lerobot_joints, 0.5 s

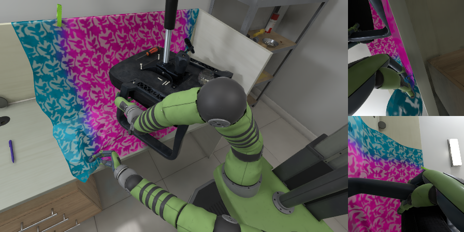R joints -26 37 -75 124 -118 49 110, 384 -734 191, -48 -76 -44, 68 -64 36, 5, tips 18 29 149, 23 52 141, 6 47 139. L joints -43 99 16 40 -43 -23 -71, 635 -562 29, 84 -50 -22, 49 86 -11, 0, tips 19 -30 147, 23 -45 144, 8 -40 143. Torso joints 353. Camera 537 -124 785, -39 -52 -76, -87 49 11
{"right_j1.pos": -25.7, "right_j2.pos": 37.2, "right_j3.pos": -74.8, "right_j4.pos": 123.8, "right_j5.pos": -118.3, "right_j6.pos": 49.0, "right_j7.pos": 110.1, "right_grip.pos": 4, "right_thumb_x.pos": 18.0, "right_thumb_y.pos": 29.1, "right_thumb_z.pos": 148.7, "right_index_x.pos": 23.3, "right_index_y.pos": 52.4, "right_index_z.pos": 140.6, "right_middle_x.pos": 6.4, "right_middle_y.pos": 46.5, "right_middle_z.pos": 139.3, "left_j1.pos": -42.7, "left_j2.pos": 98.8, "left_j3.pos": 16.3, "left_j4.pos": 39.8, "left_j5.pos": -42.8, "left_j6.pos": -23.1, "left_j7.pos": -71.3, "left_grip.pos": 0, "left_thumb_x.pos": 18.6, "left_thumb_y.pos": -29.5, "left_thumb_z.pos": 147.0, "left_index_x.pos": 23.0, "left_index_y.pos": -45.3, "left_index_z.pos": 143.7, "left_middle_x.pos": 8.2, "left_middle_y.pos": -40.3, "left_middle_z.pos": 143.4, "t1.pos": 353.0}

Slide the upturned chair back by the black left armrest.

{"right_j1.pos": -19.3, "right_j2.pos": 38.8, "right_j3.pos": -73.4, "right_j4.pos": 114.9, "right_j5.pos": -110.1, "right_j6.pos": 45.2, "right_j7.pos": 103.8, "right_grip.pos": 0, "right_thumb_x.pos": 16.9, "right_thumb_y.pos": 56.7, "right_thumb_z.pos": 143.4, "right_index_x.pos": 20.1, "right_index_y.pos": 37.1, "right_index_z.pos": 134.7, "right_middle_x.pos": 5.7, "right_middle_y.pos": 44.6, "right_middle_z.pos": 138.3, "left_j1.pos": -44.0, "left_j2.pos": 99.0, "left_j3.pos": 15.9, "left_j4.pos": 40.0, "left_j5.pos": -39.3, "left_j6.pos": -23.7, "left_j7.pos": -74.1, "left_grip.pos": 0, "left_thumb_x.pos": 18.3, "left_thumb_y.pos": -67.5, "left_thumb_z.pos": 140.0, "left_index_x.pos": 17.2, "left_index_y.pos": -24.1, "left_index_z.pos": 132.1, "left_middle_x.pos": 4.8, "left_middle_y.pos": -29.0, "left_middle_z.pos": 136.7, "t1.pos": 354.6}
